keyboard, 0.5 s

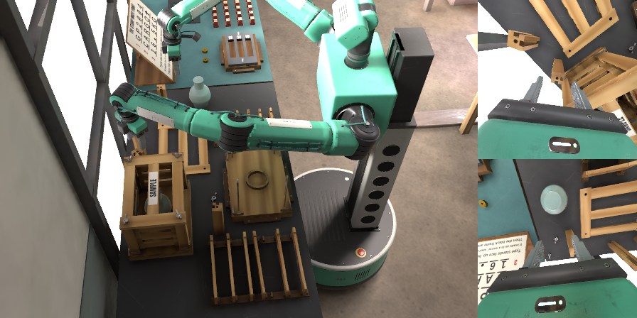R -261 1257 1496, 1 100 0, 11 0 -99, 58. L -374 1271 1122, 0 100 1, 73 1 -69, 58. Base. Camera 1472, -1 77 63, 100 2 0

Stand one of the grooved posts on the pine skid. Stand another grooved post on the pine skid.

R> a65 f30 s40 q1 L> a6 f5 s3 q1
